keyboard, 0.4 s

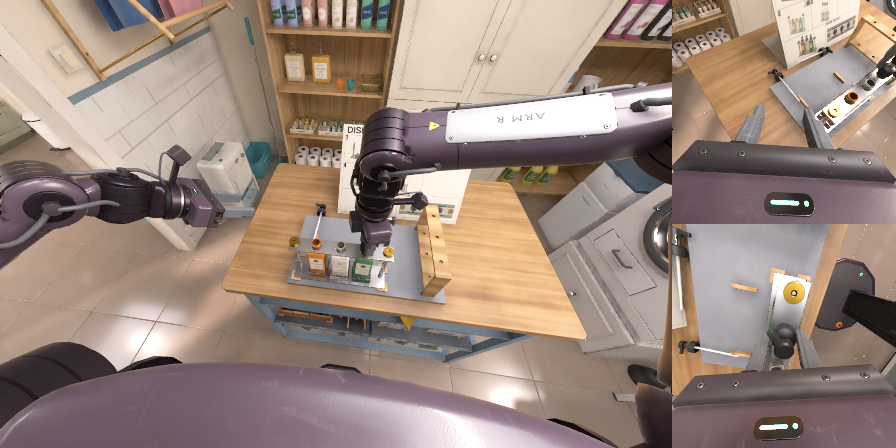R 75 453 289, 0 100 -1, 16 -1 -99, 31. L -219 384 356, 57 64 52, 68 0 -74, 50. Base. Camera 1512, 0 79 61, 100 0 0

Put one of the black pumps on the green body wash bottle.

R> s1 i1 e49 x6
